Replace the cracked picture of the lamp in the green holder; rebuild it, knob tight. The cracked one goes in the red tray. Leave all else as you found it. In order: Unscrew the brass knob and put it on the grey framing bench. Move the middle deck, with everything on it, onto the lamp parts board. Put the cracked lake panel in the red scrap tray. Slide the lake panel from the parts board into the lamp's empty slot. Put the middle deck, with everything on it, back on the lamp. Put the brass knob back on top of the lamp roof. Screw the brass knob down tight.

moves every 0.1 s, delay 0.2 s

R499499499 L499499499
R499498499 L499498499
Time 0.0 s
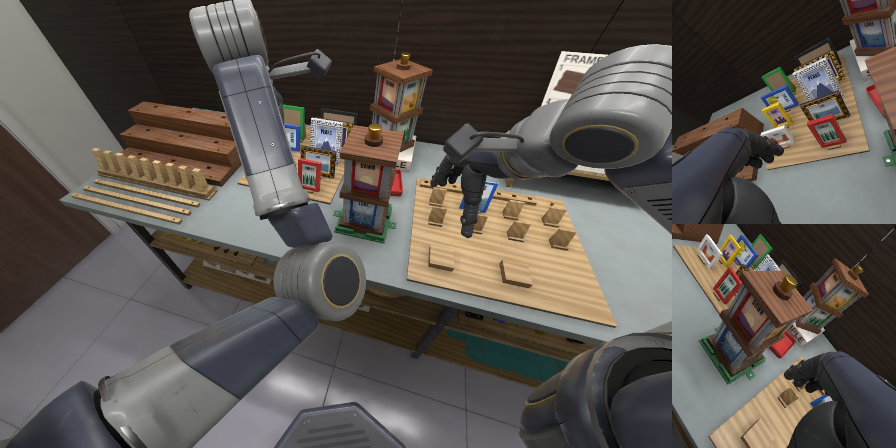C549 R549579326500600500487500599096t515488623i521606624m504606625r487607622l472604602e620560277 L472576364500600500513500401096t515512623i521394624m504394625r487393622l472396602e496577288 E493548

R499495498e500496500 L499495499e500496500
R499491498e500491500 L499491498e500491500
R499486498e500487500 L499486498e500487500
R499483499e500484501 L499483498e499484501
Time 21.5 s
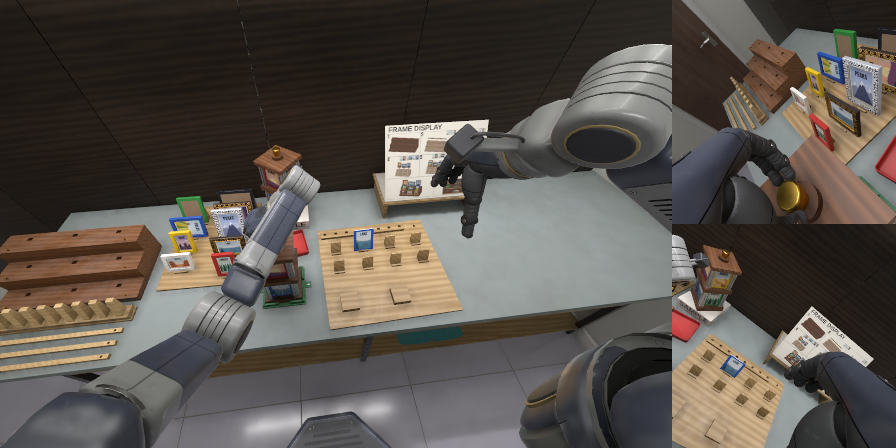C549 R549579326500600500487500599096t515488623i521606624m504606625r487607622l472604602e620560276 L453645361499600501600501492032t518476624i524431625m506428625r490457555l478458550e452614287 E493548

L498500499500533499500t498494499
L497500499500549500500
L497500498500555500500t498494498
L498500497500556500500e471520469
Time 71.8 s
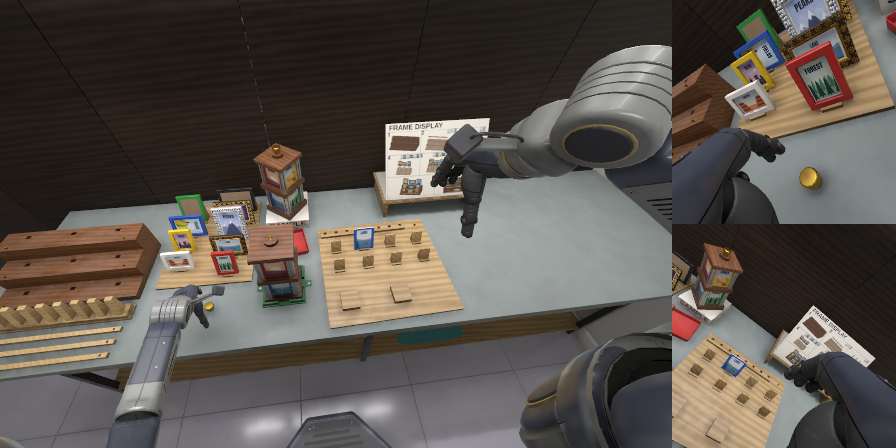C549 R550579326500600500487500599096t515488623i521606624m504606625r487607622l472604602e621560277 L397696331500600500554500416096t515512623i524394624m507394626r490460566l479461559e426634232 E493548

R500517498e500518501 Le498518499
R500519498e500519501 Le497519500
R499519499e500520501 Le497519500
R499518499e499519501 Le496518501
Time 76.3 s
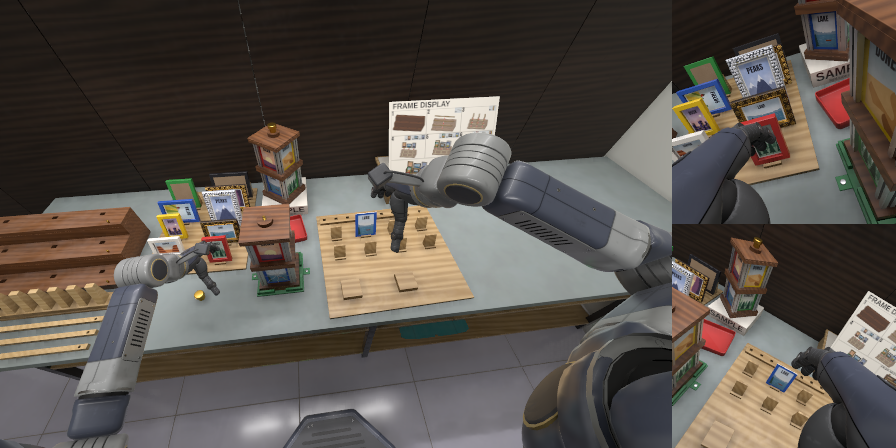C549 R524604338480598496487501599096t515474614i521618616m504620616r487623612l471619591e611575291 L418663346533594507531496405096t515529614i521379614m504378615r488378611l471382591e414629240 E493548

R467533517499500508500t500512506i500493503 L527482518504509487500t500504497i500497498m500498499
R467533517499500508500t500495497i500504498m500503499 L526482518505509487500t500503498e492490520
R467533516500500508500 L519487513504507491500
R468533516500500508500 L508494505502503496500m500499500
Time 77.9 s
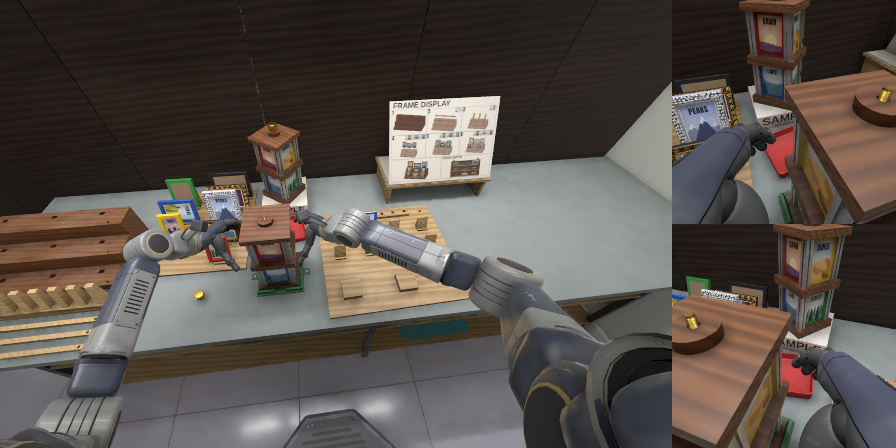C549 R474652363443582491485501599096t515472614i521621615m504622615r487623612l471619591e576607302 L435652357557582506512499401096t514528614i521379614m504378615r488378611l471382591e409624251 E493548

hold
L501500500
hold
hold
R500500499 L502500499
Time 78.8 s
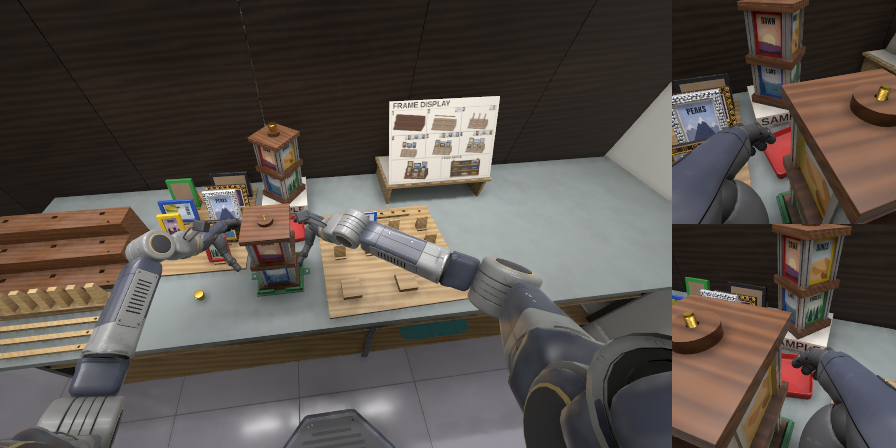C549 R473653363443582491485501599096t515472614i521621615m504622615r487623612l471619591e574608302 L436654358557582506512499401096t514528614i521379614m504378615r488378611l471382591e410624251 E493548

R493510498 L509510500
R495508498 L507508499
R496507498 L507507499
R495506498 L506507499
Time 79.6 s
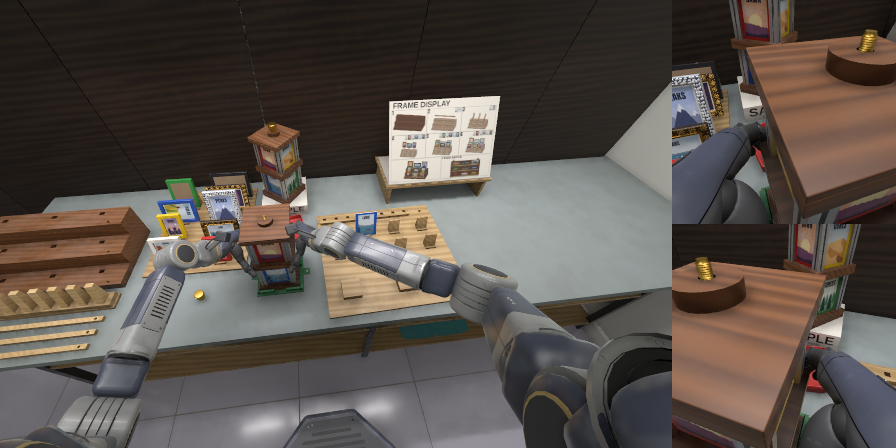C549 R466663362443582491485501599096t515472614i521621615m504622615r487623612l471619591e567611301 L443663359557582506513499401096t514528614i521378614m504378615r488378611l471382591e414626251 E493548

Rt501500500
Rm500496503r500496503l500496504 Lt501496503i500499500m500504503r500503503l500502502
Rm500488508r500488508l500489509 Lt500488507m500512508r500510508l500509508
Rr500488508l500489509 Lt500488507m500509506r500511508
Rt500505503i500497502m500500499r500497502l500498502 Lt500488505i500508504m500503499r500503502l500503502
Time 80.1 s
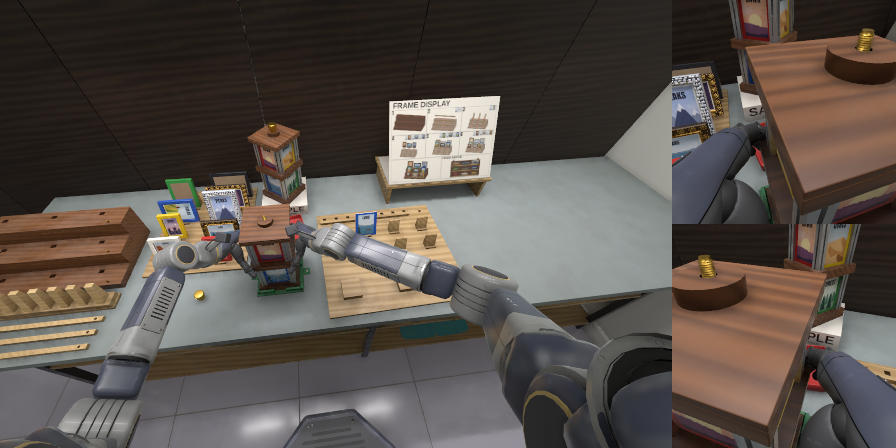C549 R467663362443582491485501599096t515473614i521622614m504621616r487622612l472618591e568612300 L443663358557582507513499401096t515527614i521377613m504378616r488378612l471382591e414627251 E493548

Rt500519508i500490504m500498498 Lt501480506i500514506m500506499
Rt501532511i500484506m500494499 Lt501469507i499519507m500511500
Rt501533509i500482506m500490501 Lm500512502
Rt501531507i499480507m500487503r500498501l500499501 Lt500472506i499520508m500515504r500502501l500501502
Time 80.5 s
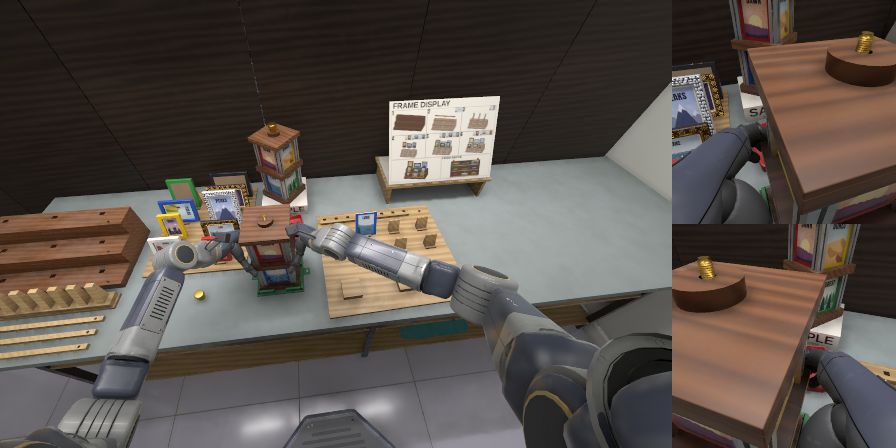C549 R467663362443582491485501599096t515476616i521620615m504618618r487614618l471611598e568612301 L443663359557582507513499401096t516521618i521379614m504380617r488385617l471389597e414627251 E493548

Rt501530506i499479508m500486504l500498502 Li500521508
Lt500475505m500515504
Rt501528506
hold
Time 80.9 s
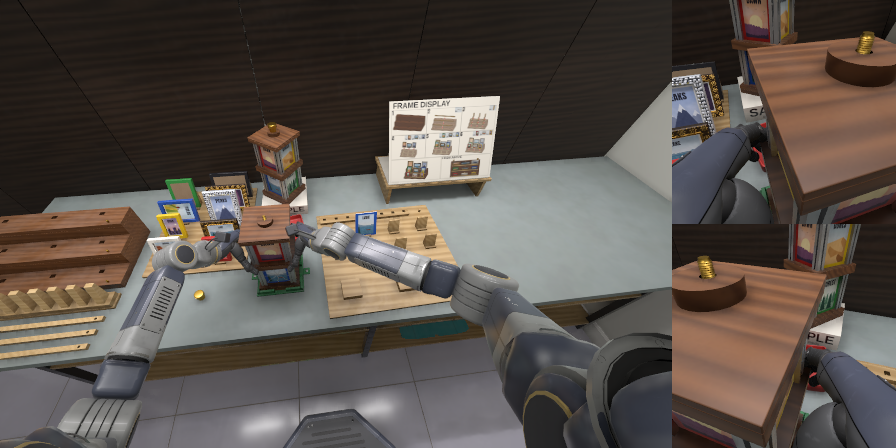C549 R467663362443582491485501599096t515483619i521619616m504618618r487614618l471611598e568611301 L443663359557582507513499401096t516516619i521380615m504381617r488385617l471388597e414627251 E493548

hold
R500498499 L502499499
R500496498 L502497498
R500494499 L502495498
R500493499t502527506i500478507m501486503 L501493499
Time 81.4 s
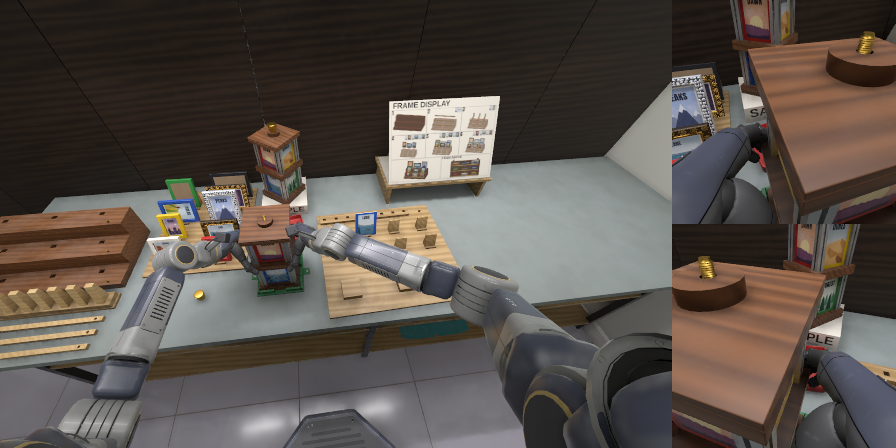C549 R467663362443582491485500599096t515483619i521618616m504617619r487613618l471610598e568612300 L443663359557582507513500401096t515516619i521381615m504381618r488386617l471389598e414627251 E493548

R500491498e501493505 L501492499
R501491498 L501492498
L501494498t500475505m501514503
R500497498
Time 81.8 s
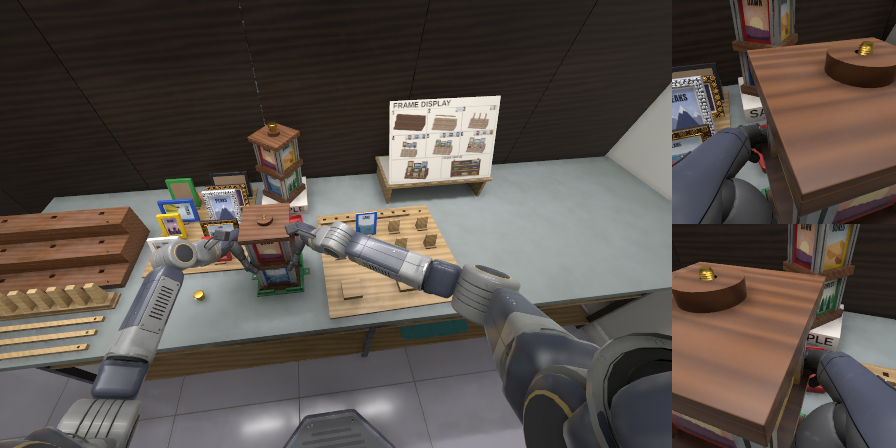C549 R467661361443582491486501599096t515482619i520617617m503617619r487613618l471610598e569611300 L443661358558581507513499401096t515516619i521381615m504382618r488386617l471389598e414627250 E493548

hold
hold
hold
R501489498 L501488498
R500479499501499500500t500527506 L501479498500500501500
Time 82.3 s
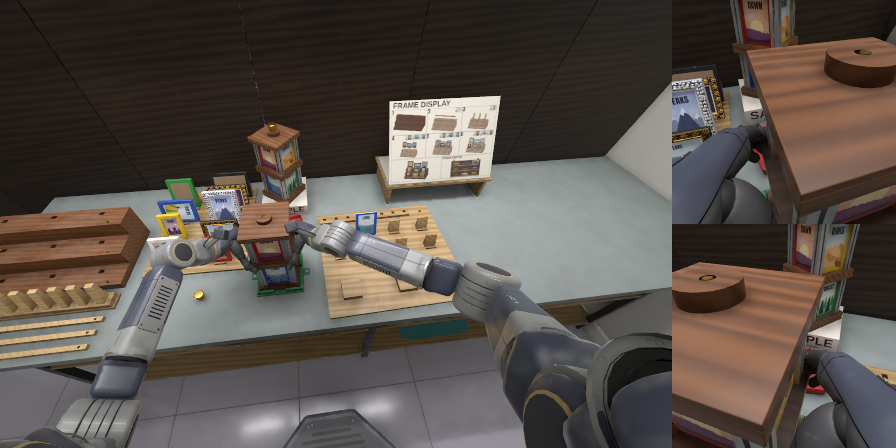C549 R467660361443582491486501599096t515482619i521617617m503616619r487613618l471610598e569610301 L443660358558582507513499401096t515517619i521381615m504382618r488386617l471389598e414626250 E493548

R500474499501498501500 L501475499501500502500e490493505
R501473499 L502474499t500476506i500520507m501514503
R501467499 L501468499
R501461499e504483511 L501462499
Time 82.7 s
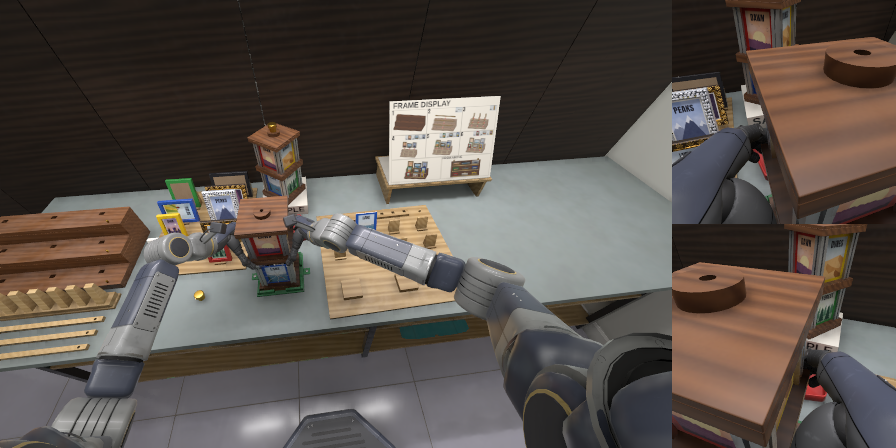C549 R467653362443582491485500599096t515481618i520617617m503616619r487613618l471610598e570608302 L443654358557582508514500401096t515517619i520382616m504382618r488386617l471389598e412625251 E493548

R501459499e504480512 L501458499
R501458498e503480512 L501457498
R501458498e502480511 L501458498
R501459499t500526506i500478507e501480511 L501459499
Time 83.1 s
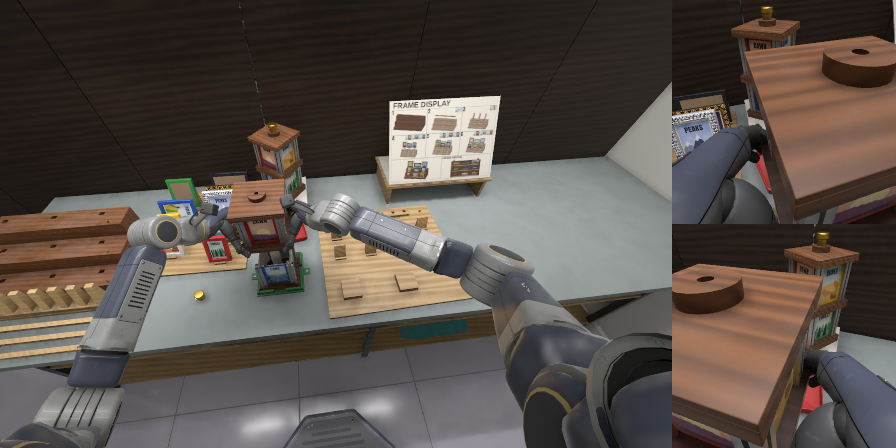C549 R467638362443581491485500599096t515481618i520617617m503616619r487613618l471610598e572602306 L443638359556582508514500401096t515518619i520383616m504383619r488386617l471389598e408621254 E493548

R502461499e501481510 L502461499
R506464498e503483507 L506464498
R516475497e511490501 L516475497
R527489496e520498494 L527488496
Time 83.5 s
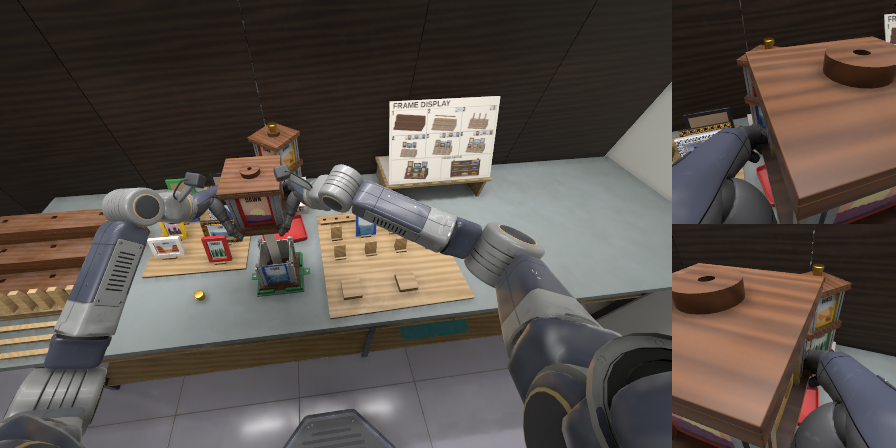C549 R467621362443581491485500599096t515481618i520616617m503616619r487613618l471610598e573594310 L443621359556582508514500401096t515518619i520383616m504383619r488386617l471389598e402615260 E493548

R538496495e528503487 L538496496
R545498495e533505482 L545498495
R547499495t498526506m502488502e534505479 L547499495t499475506
R547499494e532504477 L547498495
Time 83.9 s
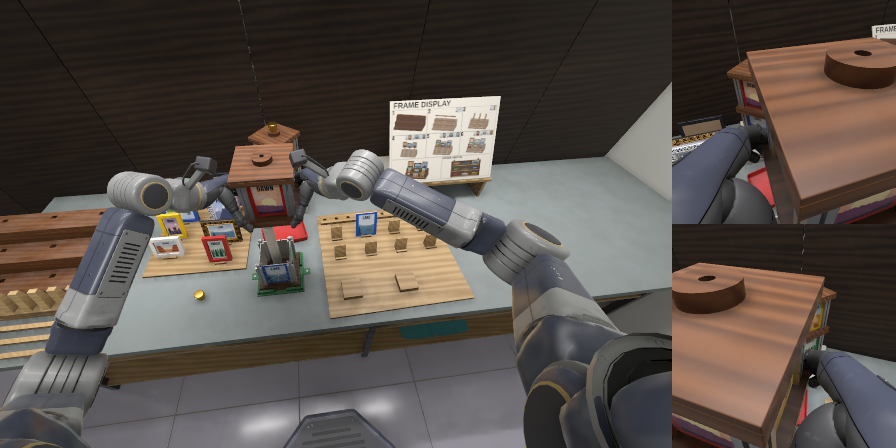C549 R478614361443581491485500599096t516481618i520616617m503616619r487613618l471610598e582593308 L454615358556582508514500401096t515518619i520383616m504383619r488386617l471389598e403613264 E493548

R546499494e530503475 L546498494500501500500
R545499494e528503474 L545499494
R545498495e526503473 L546499494
R546498495e523502473 L546498495
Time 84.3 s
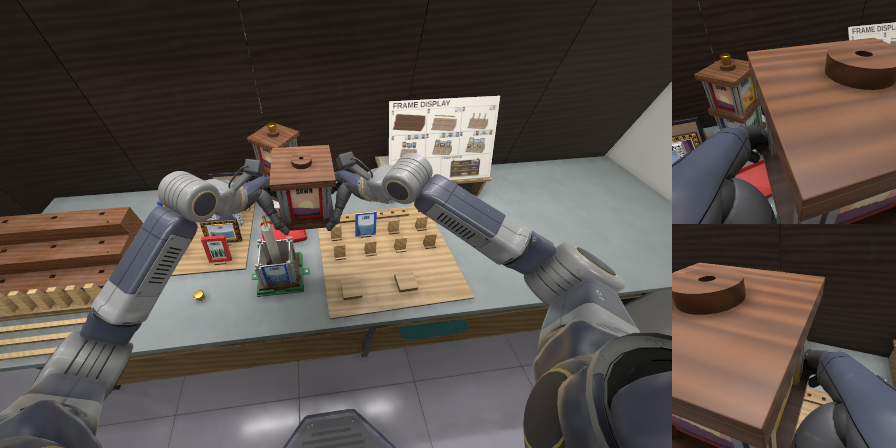C549 R498615360442581491485500599096t515481618i520616617m503616619r487613618l471610598e596595297 L474615356556582508514500401096t514519619i520383616m504383619r488386617l471389598e408613270 E493548

R546498495e521502473 L546498495
R545499494e518502473 L546499494
R545498494e516502473 L545498494
R544498494e513501475 L544498494
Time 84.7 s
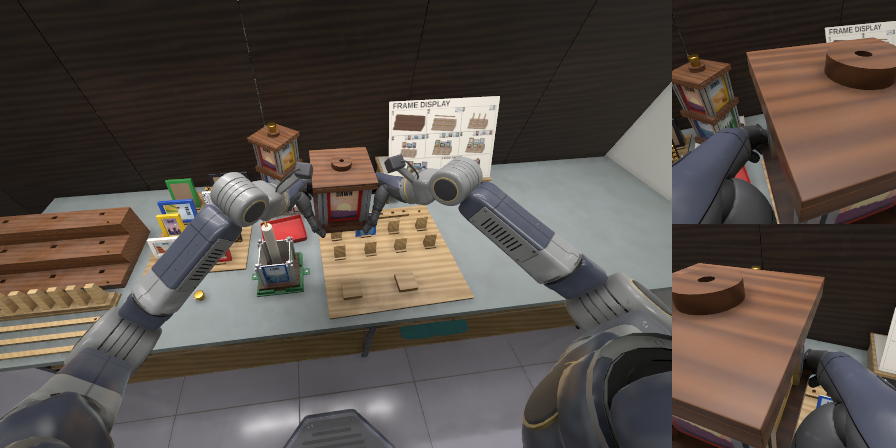C549 R518615358442581491485500599096t515481618i520616617m503616619r487613618l471610598e607597284 L494615355556582508514500401096t514519619i520383616m504383619r488386617l471389598e417611279 E493548

R543500495e510502477 L543500494t499476505m501514503
R542501495e508503479 L542502495
R539505495t498525506i500478507e505504481 L539505495
R535509496e503505483 L535509495
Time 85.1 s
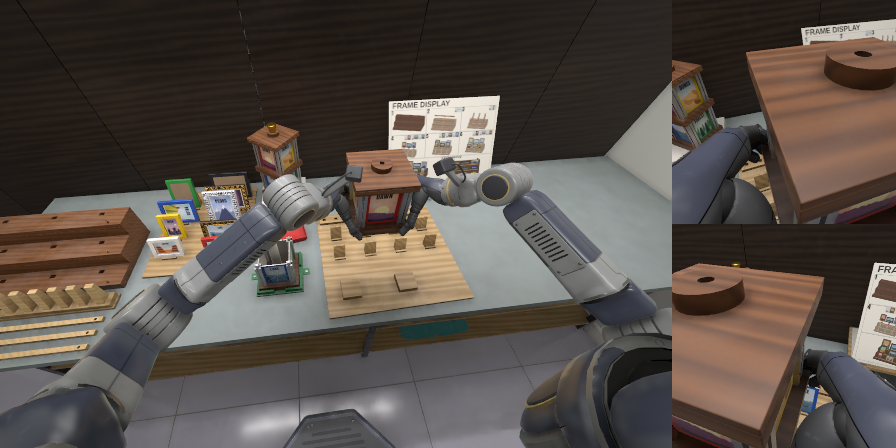C549 R538615357442581491485500599096t515481618i520616617m503616619r487613618l471610598e613598272 L514615353556582508514500401096t514519619i520383616m504383619r488386617l471389598e427609288 E493548

R530513496e501507485 L530513495
R526518496e499509487 L527518495
R523522496e496510489 L523522496
R520526497e494512490 L520526496
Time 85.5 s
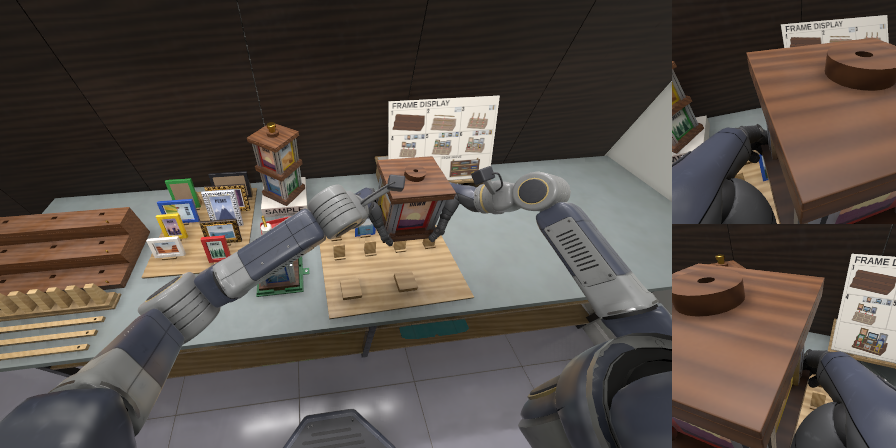C549 R554620355442581491485500599096t515480618i520616617m503616619r487613618l471610598e614601263 L531619352556582508514500401096t514519618i520383617m504384619r488386617l471389598e438607291 E493548

R515531497e493513492 L515531496
R511535497e492513494 L512535497500502500500
R508538498e490514495 L508538498
R505541498e488515497 L506541497
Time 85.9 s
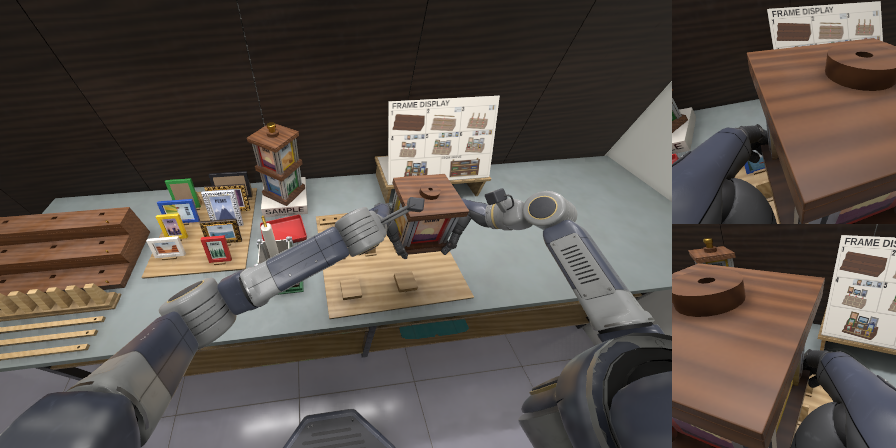C549 R564632355442581491485500599096t514480618i520616617m504616619r487613618l471610598e612606258 L540632351556583508514500401096t514519618i520383617m503384619r488386617l471389598e444610290 E493548

R504543498e487515499 L504544497
R504543498e487514501 L504543497
R503543498e487513503 L504543497
R503542498e487512505 L504543498
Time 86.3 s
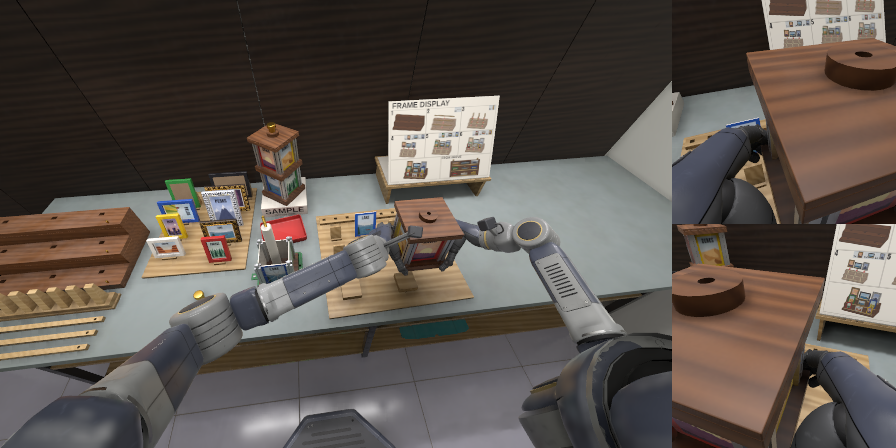C549 R567651354442581491485500599096t514480618i520616617m504615619r487613618l471610598e607613255 L544651351556583507513500401096t514519618i520383617m503384619r488386617l471389598e447615286 E493548

R502538498e488509506 L502538498
R500532498e490507507 L501532498
R499529499t499524506i500477507m501487503e491506508 L500529498
R499527499e491506509 L499528498
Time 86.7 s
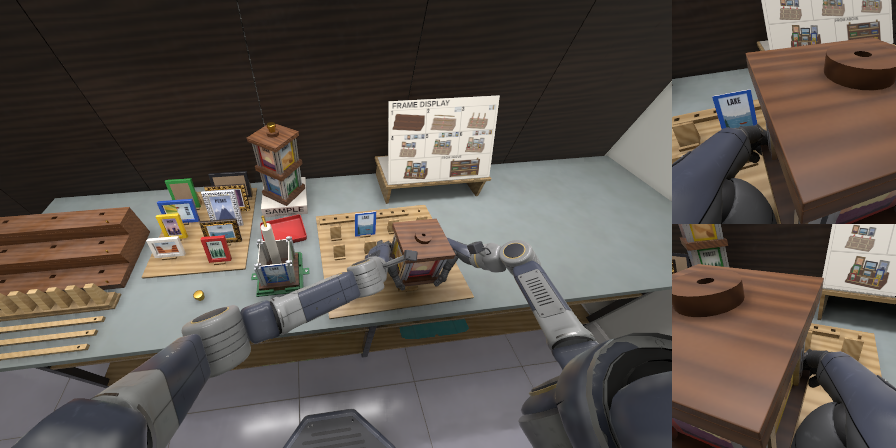C549 R569670354442581491485501599096t514480618i520616617m503615619r487613618l471610598e601619256 L545670351556583507513500401096t514519618i520383617m503384619r488386617l471389598e451618282 E493548

R499523499e492504509 L499523498
R499518499e494502508 L499518498
R499512498e496501507 L500512498
R499507498 L500507498
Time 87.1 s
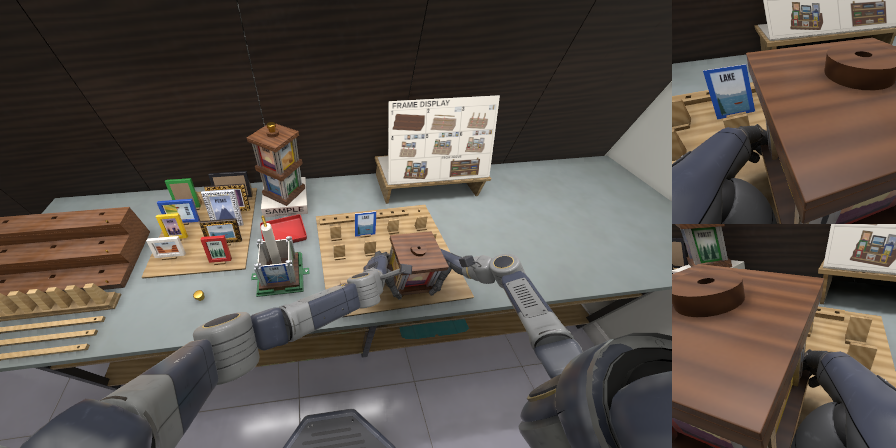C549 R569683354442581491485500599096t514480618i520616618m503615620r487613618l471610598e597621259 L546683351556582507513500401096t515519618i520383617m503384619r488386617l471389598e456620280 E493548

R499505499 L499505499
R498504499 L499505499
R498503498 L499503498
Lt498477506i501518506
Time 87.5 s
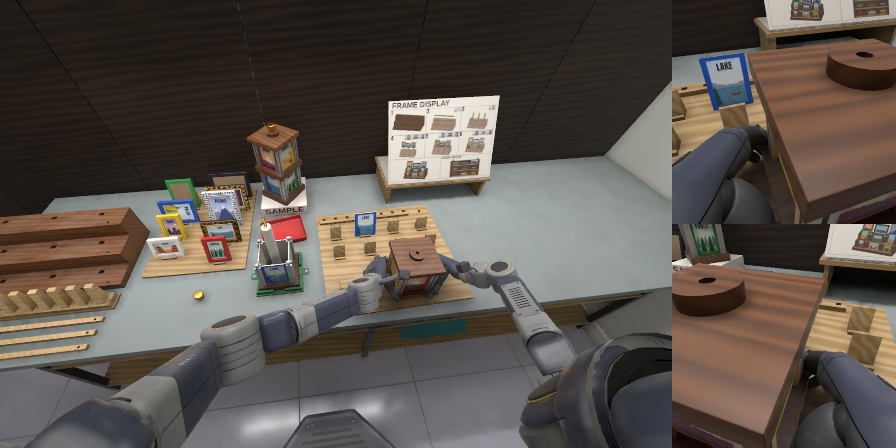C549 R569688354442581491485500599096t515480618i520616618m503615620r487613618l471610598e595622261 L546688351556582507513500401096t514519618i520383617m503384619r488386617l471389598e458620280 E493548

hold
hold
R498504498t500520506i500483506m501491502 L500503498500500500500t500480506i501513505m501510503
Rt499506502i500494502m500497501 Lt499494502i500504502m500503501
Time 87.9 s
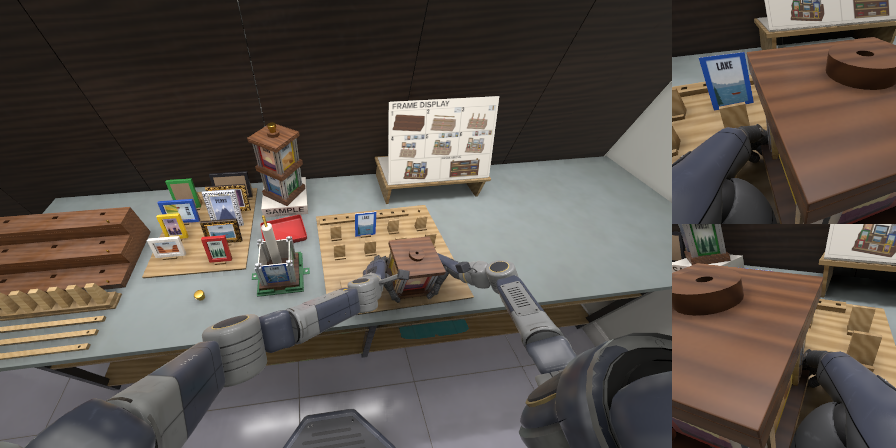C549 R570689355442581491485500599096t516480618i521616618m504615620r487613618l471610598e595622262 L546689352556582508513500401096t515519618i521384617m504384619r488386617l471389598e459620280 E493548

Rt499499500i500501500m500501500r500501499l500501499 Lt499500500i500499500m500499500r500499499l500499499
Rt502498499i499502499m499502499r500503498l500502498 Lt501502498i500498498m500498498r500497498l500498498
Rt499497498i499503498m500503497r500504497l500504497 Lt502504498i500497497m500497497r500496497l500496497
Rt498497497i499503497m500504496r500505497l500505496 Lt500504498i500497497m500496497r500495497l500495496
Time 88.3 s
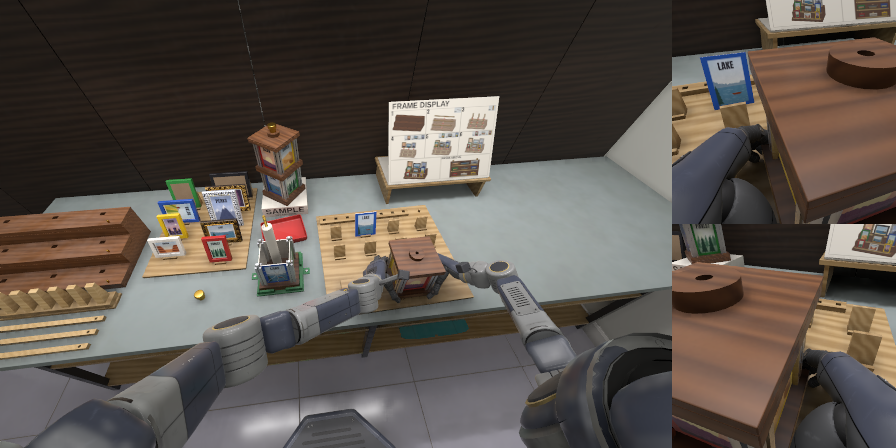C549 R570689355442581491484500599096t517479618i522617617m504616620r487613618l471610598e595622263 L546689352557582508514501401096t515519618i521382616m504383619r488386617l471389598e460620280 E493548

Rt501492494i500507494m500507494r500509494l499509491 Lt500510494i500493494m500494495r500491494l500491491
Rt494492494i500507494r500508494l500506494 Lt496508494i500493495l500493493
Rt494494494i500503498 Lt495507494i500496498m500497498r500495496
Rt493500498l499504496 Lt496502497i500501502l499498498
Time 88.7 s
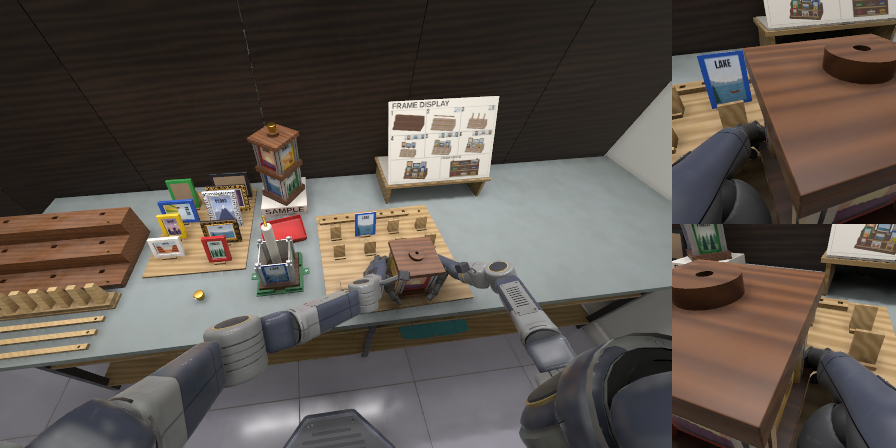C549 R569689355443581490484500599096t519472614i521622614m504621616r487619614l471615594e595622262 L546689351557582507513500401096t517526615i521378612m504378615r488380613l471383592e459620280 E493548

R500500499i500498502l499503497 L498499500t497500499
R504494500t495503501 L494494499
R510487501t496503502 L490487499
R517476501t497503502 L484478498t501498502
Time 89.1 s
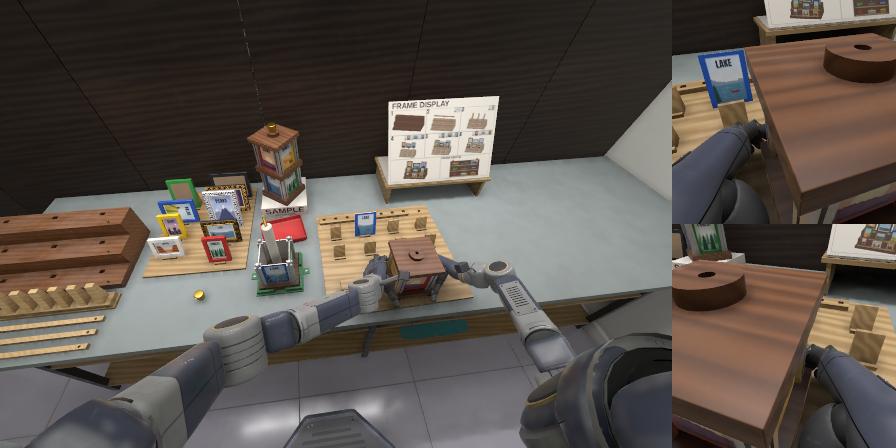C549 R569689355443581490484500599096t515464607i521625611m504625613r487625609l471620589e595622263 L546689351556582508513500401096t514534608i521375611m504375613r488375609l470379588e459620280 E493548

R520470501t502501502 L476471495t502498503e467504497
R514478500t503501502 L466473493e462506492
Rt504501502 L461481493
L474491495
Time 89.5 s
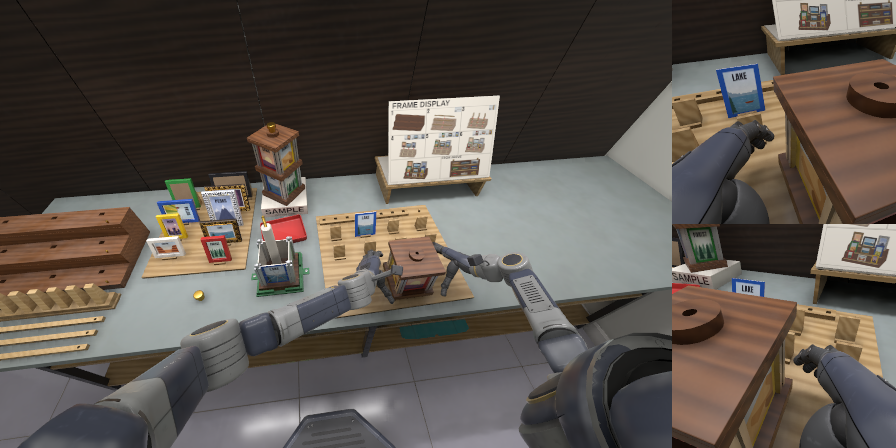C549 R576680355443581491484500599096t511468610i521624612m504625613r487625609l471621588e599619261 L539681350556582508514500401096t514532610i521376612m504375613r488375609l470379588e448622278 E493548

hold
hold
hold
L499499499
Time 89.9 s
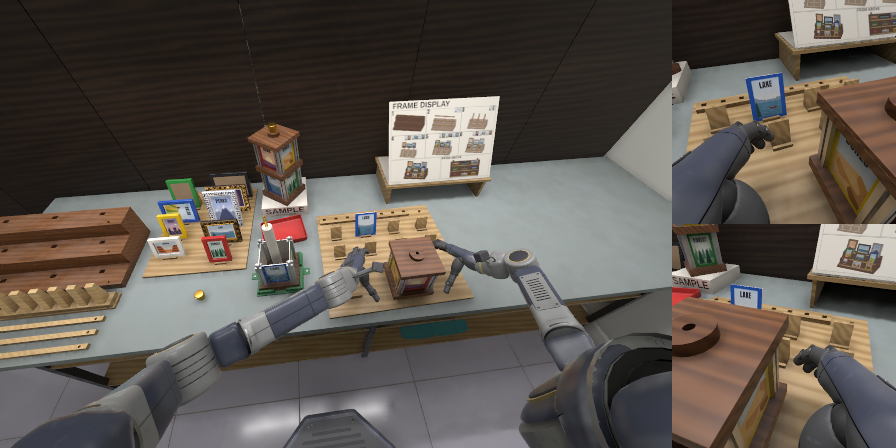C549 R577678356443581491484500599096t515469612i521624612m504625613r487625609l471621588e600619261 L529676349556582508513500401096t515531612i521376612m504375613r488375609l470379588e439625274 E493548

hold
R498498498 L498499499
R497498498
R498499498
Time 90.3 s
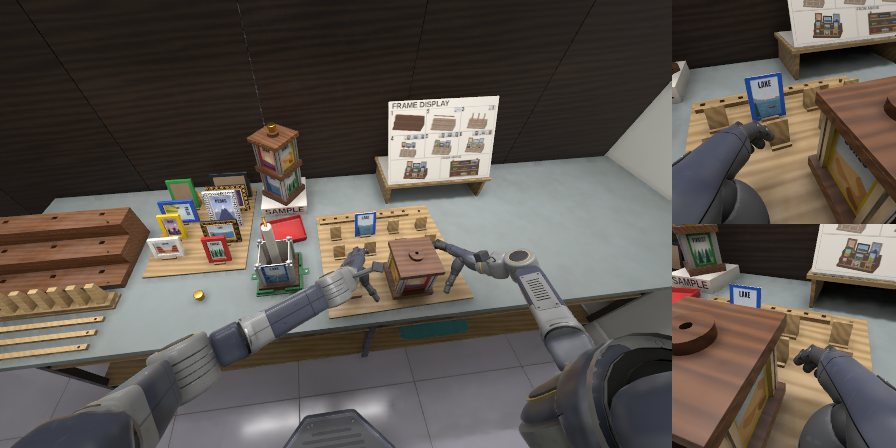C549 R577679356443581491484500599096t515469612i521624612m504625613r487625609l471621588e600619261 L528676348556582508513500401096t515531612i521376612m504375613r488375609l470379588e438625273 E493548

hold
hold
hold
hold
Lt500497503i501504504m501502502r500505502l501501501
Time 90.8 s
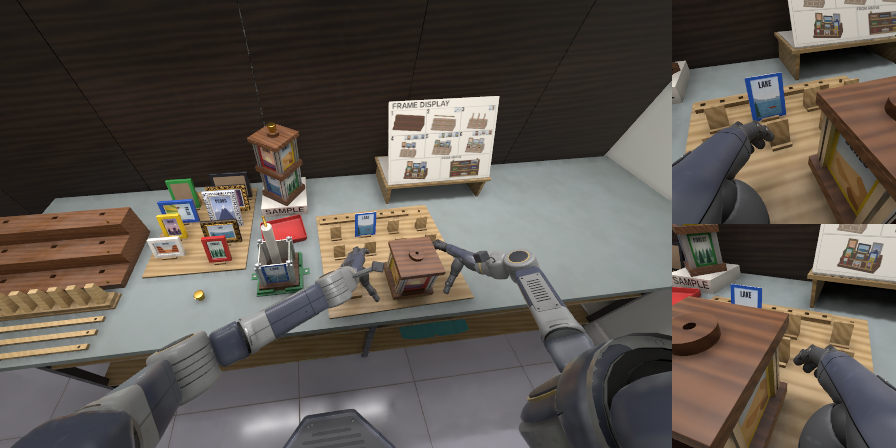C549 R577678355443581491484500599096t515469612i521624612m504625613r487625609l471621588e600619261 L528676349556582508513500401096t515531612i521376612m504375613r488375609l470379588e438625273 E493548

Lt502491506i502510508m501507505r499530507l501515512
Lt502486509i502516511m502513509r501573489l505552517
Lt501484509i502513508m502515510r502577461l508577492
Lt502489506i501510505m502512507r502551452l506565463
Lt501494503r501516466l505532459
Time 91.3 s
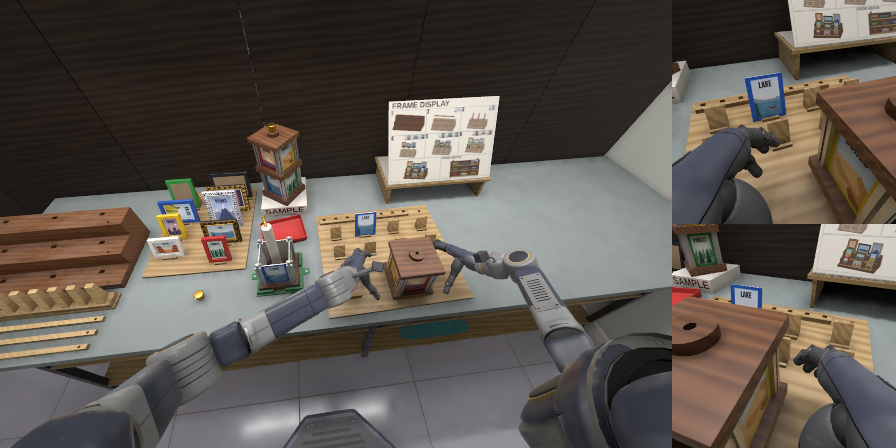C549 R577678355443581491484500599096t515469612i521624612m504625613r487625609l471621588e600619261 L528676349556582508513500401096t516521619i523387621m505384620r488428611l473412606e438625273 E493548

Lt499498501m500503501l501505475
Lr501500496l500500491
L492496496500500501500t498493501i500511501m500507500l500500495
L475487487500500502500t499488501i500517501m500513500
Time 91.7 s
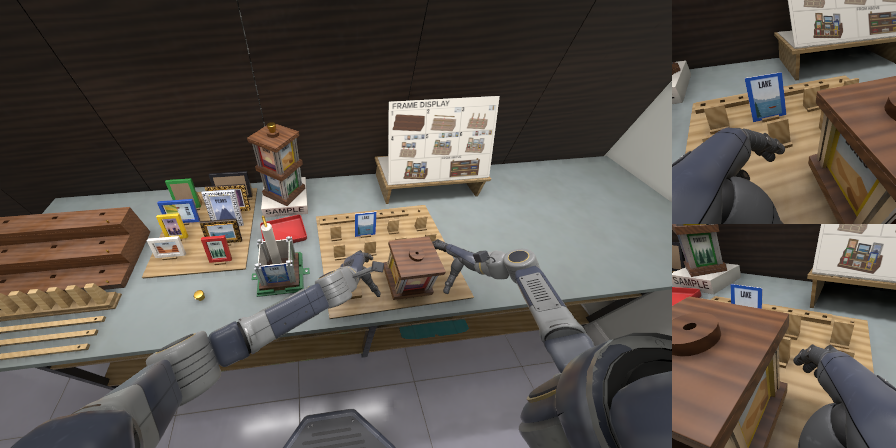C549 R577678355443581491484500599096t515469612i521624612m504625613r487625609l471621588e600619261 L528676349556582508513500401096t517513623i524394624m507394625r490460568l478461563e438625273 E493548

L461479480499500502500t499484501i500515501m500512500e469508475
L457476478499500502500t500487500i500513500m500512500e469507471
L457477478500501503500t500487500i500513500m500512500e473506469
L457479479499501504500t500486500i500512500m500512500e475504470
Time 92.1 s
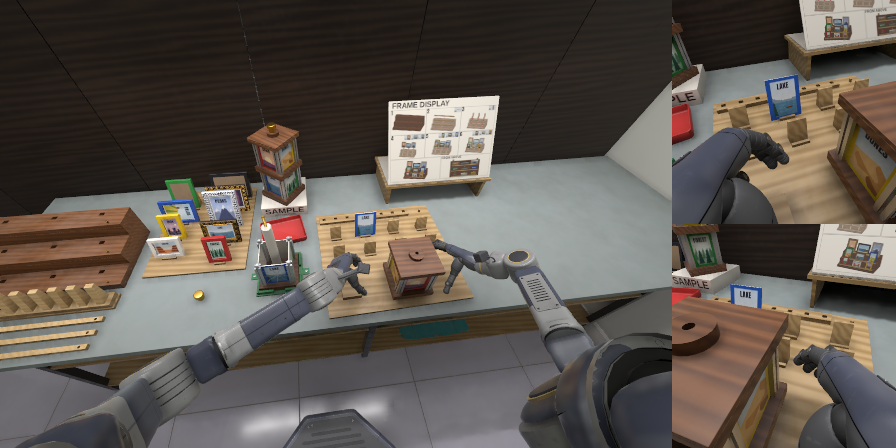C549 R577678355442581491484500599096t515469612i521624612m504625613r487625609l471621588e600619261 L516669343554584507514500401076t515499624i523410625m506406625r490459566l478461560e430627266 E493548

L456480482t500486500i500512500m500512500e475500473
L455482486499500503500t500489500i500512500m500512500e473495477
L453485490499500504500t500491500i500505500m500512500e471490482
L451488496499501504500t500492500i500505500m500510500e469486487
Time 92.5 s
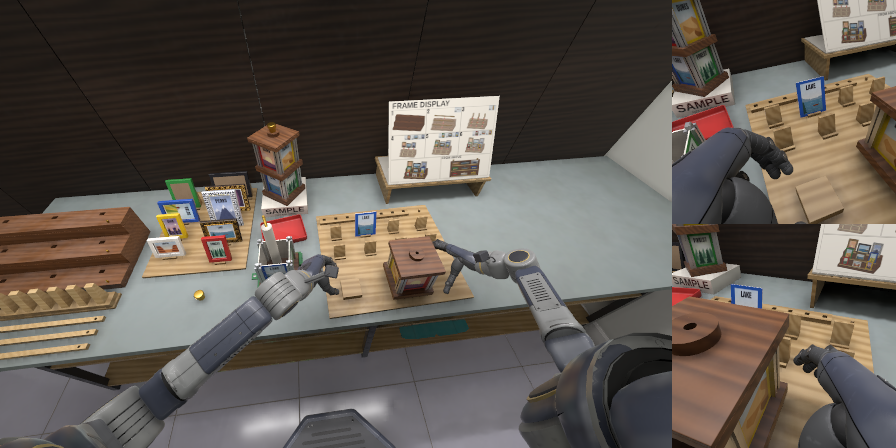C549 R577678355442581491484500599096t515469612i521624612m504625613r487625609l471621588e600619261 L497660335551586507514500401045t515483624i523426625m506420625r490459566l478461560e419629253 E493548

L449490501499501503500t500496499i500503499m500502499r500500499e468483491
L448492505499501503500t500501500i500501500m500501500e468480493
L448494507499501503500t500497500i500502500m500502500e470478495
L449495509499500503500t501483496i499508499m500510498r500500498l501499498e472477496
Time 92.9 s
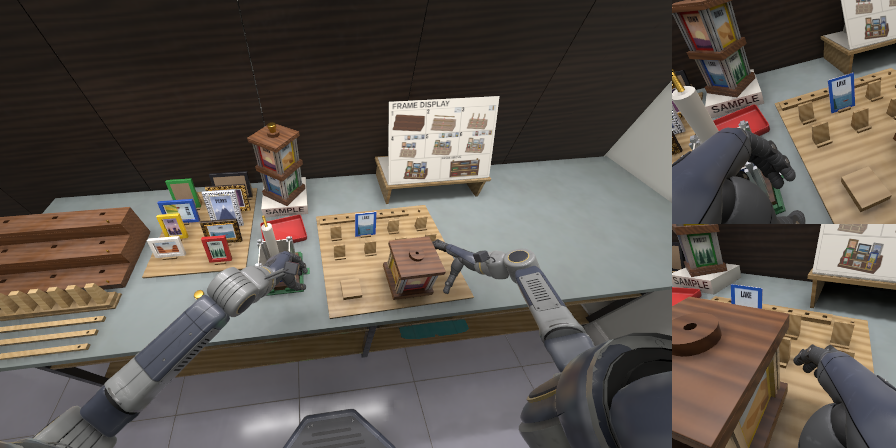C549 R577678356443581491484500599096t515469612i521624612m504625613r487625609l471621588e600619261 L476655334546589506513500401029t515475624i523432625m506430625r490459566l478461560e407624245 E493548

L455497511500500503500t500499500i500499500m500500501r500500501l501500500e478480499
L470503514t500502501i500499501m500499501e487487504
L484509516i501496501e496493510
L493513518e501497514
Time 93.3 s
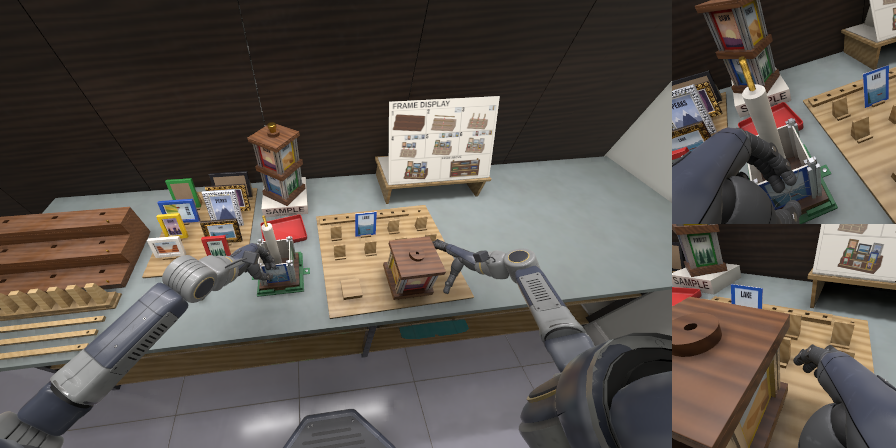C549 R577678355443581491484500599096t515469612i521624612m504625613r487625609l471621588e600619261 L455654339542590506513500401018t515468623i523435625m506434625r491459565l479461559e395615243 E493548

L497512516e503499514
L499506508
hold
L499499498
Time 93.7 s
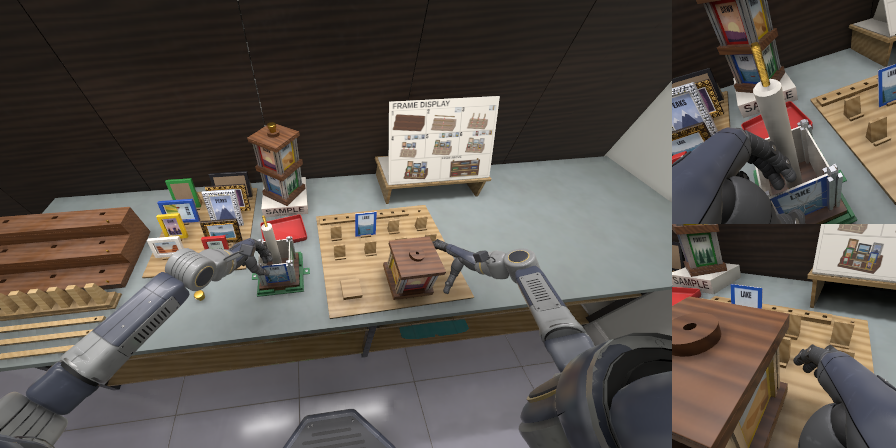C549 R577678355443581491484500599096t515469612i521624612m504625613r487625609l471621588e600619261 L452659346542591505512500401026t515474625i524433626m506432626r491459566l479461560e394613248 E493548

hold
hold
L499505505
L498510509500499500500
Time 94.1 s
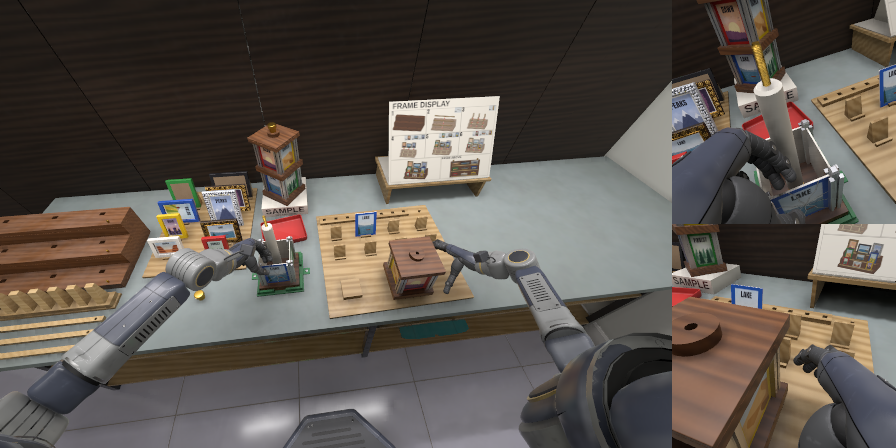C549 R577678355443581491484500599096t515469612i521624612m504625613r487625609l471621588e600619261 L452659347542591506513500401026t515474625i524433625m506432626r491459566l479461560e395613249 E493548

L498513507
L499513503
L500513500
L500513499
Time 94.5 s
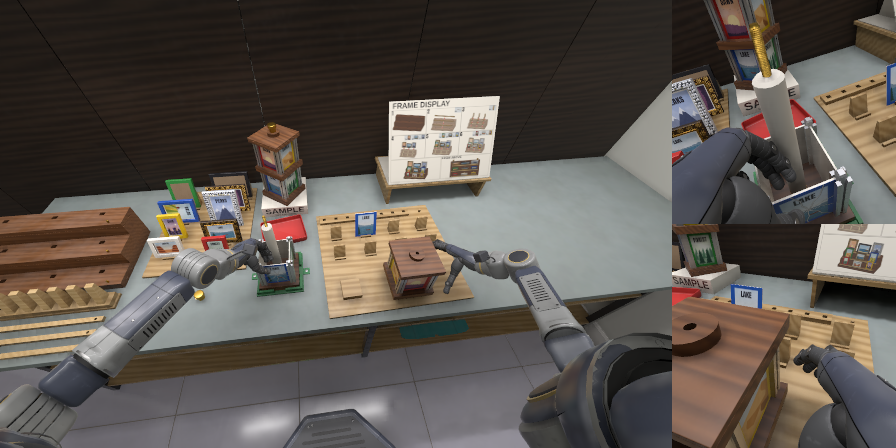C549 R577678355443581491484500599096t515469612i521624612m504625613r487625609l471621588e600619261 L452664350542591506513500401026t515474625i524433625m506432626r491459566l479461560e396613250 E493548

L500508499i500499500
hold
L500500499
Lt500494500i500504500m500505500
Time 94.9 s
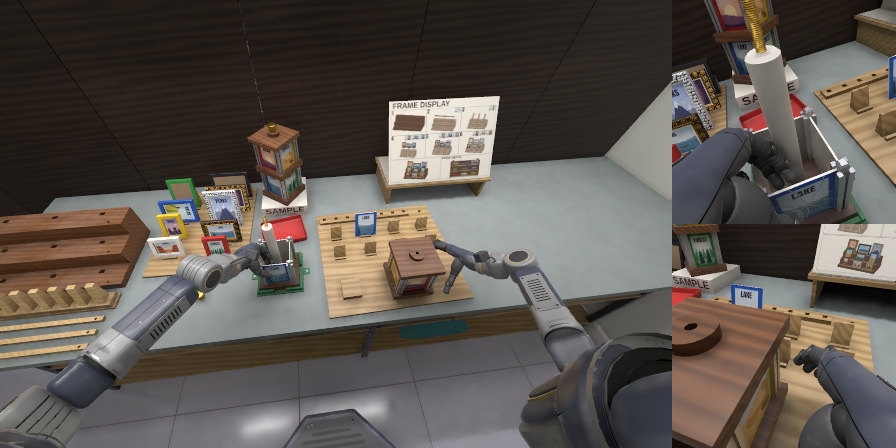C549 R577678355443581491484500599096t515469612i521624612m504625613r487625609l471621588e600619261 L452668350542591506513500401026t515474625i524434625m506432626r491459566l479461560e398615250 E493548

Lm500506500
Lt500494500i500505500m500506500
Lt500494500i500505500m500506500
Lt500495500i500505500m500506500
Lt500495500i500505500m500506500
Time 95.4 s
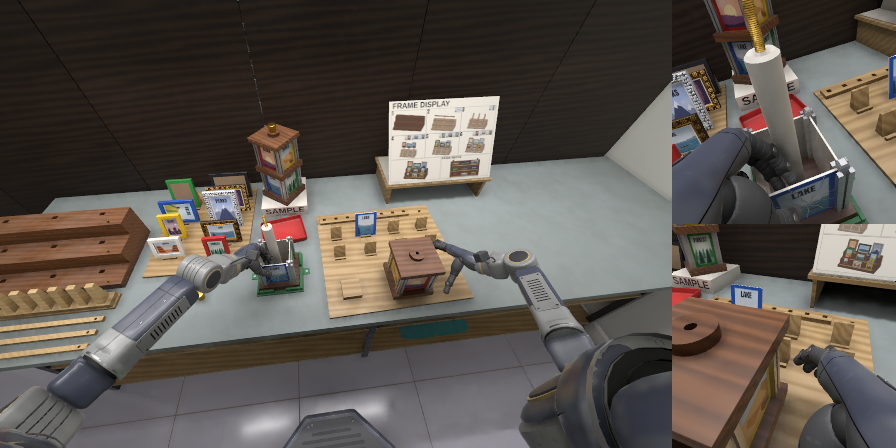C549 R577678355443581491484500599096t515469612i521624612m504625613r487625609l471621588e600619261 L452668350542591506513500401016t515468625i524437625m506438626r491459566l479461560e398615250 E493548

Lt500494500i500505500m500506500
Lt500495500i500505500m500506500
Lt500494499i500505500m500505499
Lt500497499i500502500m500502499
